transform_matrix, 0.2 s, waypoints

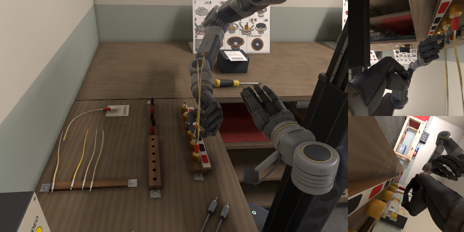R 318 14 71, 68 65 -33, -69 73 1, 0, tips 17 38 106, 19 51 108, 7 45 63, -10 43 56, -22 42 51. L 204 33 196, 34 -82 46, 48 57 66, 0, tips 15 -41 123, 22 -51 126, 4 -50 125, -12 -51 122, -27 -53 109. Base. Camera 466 542 493, -14 -82 -56, -99 15 3
right matrix: -0.245 -0.686 0.685 0.318 -0.215 0.727 0.652 0.014 -0.945 0.012 -0.326 0.071; gripper: 0.000; thumb: 0.017 0.038 0.106; index: 0.019 0.051 0.108; middle: 0.007 0.045 0.063; ring: -0.010 0.043 0.056; little: -0.022 0.042 0.051
left matrix: 0.809 0.481 0.336 0.204 0.001 0.572 -0.820 0.033 -0.587 0.664 0.463 0.196; gripper: 0.000; thumb: 0.015 -0.041 0.123; index: 0.022 -0.051 0.126; middle: 0.004 -0.050 0.125; ring: -0.012 -0.051 0.122; little: -0.027 -0.053 0.109
base: 0.000 0.000 0.000

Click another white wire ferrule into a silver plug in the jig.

right matrix: -0.247 -0.685 0.685 0.318 -0.217 0.728 0.650 0.014 -0.944 0.012 -0.329 0.072; thumb: 0.022 0.059 0.092; index: 0.024 0.032 0.092; ring: -0.010 0.043 0.057; little: -0.022 0.042 0.052
left matrix: 0.809 0.482 0.337 0.204 0.000 0.573 -0.820 0.033 -0.588 0.663 0.463 0.196; thumb: 0.015 -0.044 0.123; index: 0.021 -0.048 0.125; middle: 0.005 -0.049 0.124
